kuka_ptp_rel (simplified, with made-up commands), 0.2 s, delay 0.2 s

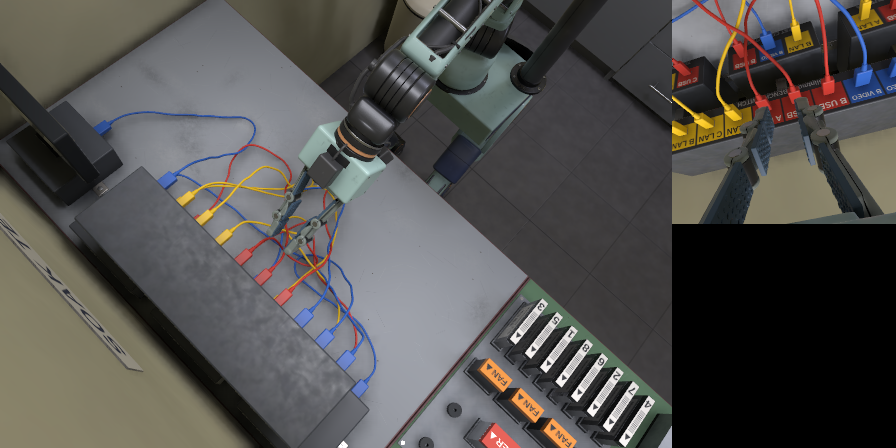R joints -23 15 -17 84 -2 43 10, 673 73 1045, 63 -1 -77, 2 100 1, 26. Torso joints 162. Base. Camera 851 229 1786, -31 -15 -94, -69 71 12

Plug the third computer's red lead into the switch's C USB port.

PTP_REL {A1 -1.24, A2 -5.34, A3 -1.02, A4 4.50, A5 -4.06, A6 1.60, A7 3.41}
GRIP(74.7)
